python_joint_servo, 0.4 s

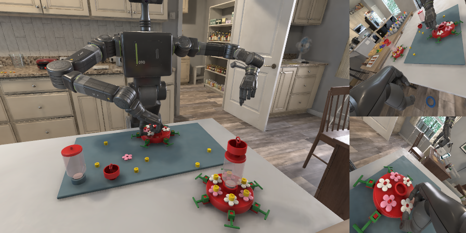R joints 69 37 -90 93 99 -50 -49, 422 -61 48, 0 0 -100, -7 100 0, 19, tips 17 22 107, 17 68 107, 6 44 68, -10 42 61, -21 40 55. L joints 36 85 -41 100 108 -55 -40, 412 413 164, 0 -1 -100, -70 71 -1, 16, tips 15 -25 125, 15 -69 125, 6 -43 74, -10 -41 65, -22 -39 60. Torso joints 330. Base. Camera 1160 -195 462, -87 29 -39, 31 95 2
right.servo_j([1.211, 0.647, -1.564, 1.621, 1.736, -0.880, -0.849])
right.gripper.move(0.019)
right.move_thumb(0.017, 0.022, 0.107)
right.move_index(0.017, 0.068, 0.107)
right.move_middle(0.006, 0.044, 0.068)
right.move_ring(-0.010, 0.042, 0.061)
right.move_little(-0.021, 0.040, 0.055)
left.servo_j([0.632, 1.485, -0.711, 1.748, 1.891, -0.959, -0.704])
left.gripper.move(0.016)
left.move_thumb(0.015, -0.025, 0.125)
left.move_index(0.015, -0.069, 0.125)
left.move_middle(0.006, -0.043, 0.074)
left.move_ring(-0.010, -0.041, 0.065)
left.move_little(-0.022, -0.039, 0.060)
torso.move(0.330)
base.move(0.000, 0.000, 0.000)

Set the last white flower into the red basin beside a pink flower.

right.servo_j([1.215, 0.642, -1.563, 1.620, 1.735, -0.884, -0.844])
right.gripper.move(0.016)
right.move_thumb(0.017, 0.024, 0.106)
right.move_index(0.017, 0.067, 0.106)
right.move_middle(0.006, 0.044, 0.067)
left.move_index(0.014, -0.069, 0.125)
left.move_middle(0.006, -0.044, 0.074)
left.move_ring(-0.010, -0.041, 0.066)
left.move_little(-0.021, -0.039, 0.059)
